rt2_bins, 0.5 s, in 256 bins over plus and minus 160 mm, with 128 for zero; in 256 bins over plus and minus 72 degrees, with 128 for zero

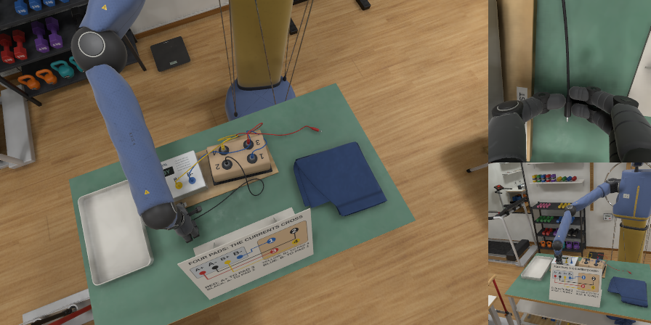R 933 -410 1, 0 0 -100, 94 35 0, 6, tips 0 -18 158, 15 8 160, -15 14 159. Base. Camera 1032 -166 1047, -30 0 -95, 9 100 -3

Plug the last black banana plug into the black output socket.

0 128 128 128 128 128 128 255 128 137 123 128 123 124 128 121 125 128 128 128
